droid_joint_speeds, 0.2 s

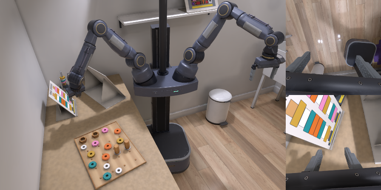R joints 52 23 -3 99 -53 54 -56, 200 -625 971, -40 -30 -86, -60 80 0, 53. L joints 31 13 -2 83 -17 73 -29, 388 498 1120, 0 0 -100, 0 -100 0, 110. Torso joints 588. Base. Camera 1331 -228 1730, -82 4 -57, 8 100 -5

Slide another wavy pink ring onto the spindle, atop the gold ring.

[-0.40, 0.28, 0.17, -0.18, 0.00, 0.35, 0.45, 0.52, 0.00, 0.00, 0.00, 0.00, 0.00, 0.00, 0.00, 0.00, -0.001, 0.000, 0.000, 0.00]
